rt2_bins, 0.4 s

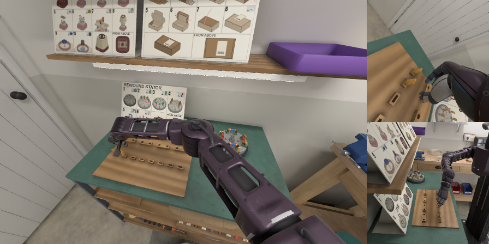R 552 229 964, 30 -13 -95, 37 93 -1, 13, tips 12 22 104, 13 57 105, 6 37 62, -9 34 55, -18 33 50. Base. Head -7 39. Camera 136 -10 1420, 77 -10 -63, -13 -99 0

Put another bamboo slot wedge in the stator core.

0 127 139 126 127 126 133 215 128 128 128 128 128 128 128 128 128 128 128 128 128 128 128 128 128 128 128 128
